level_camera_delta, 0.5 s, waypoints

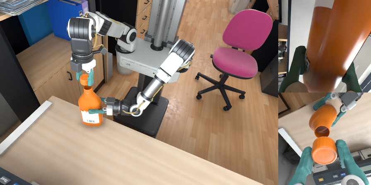R -154 471 480, -4 100 -7, 87 0 -49, 37. L -139 634 487, -100 0 1, -1 0 -100, 61. Camera 1512, 8 73 67, 99 -11 0

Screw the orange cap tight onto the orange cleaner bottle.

R502517505500500500490 L500500500500499500496
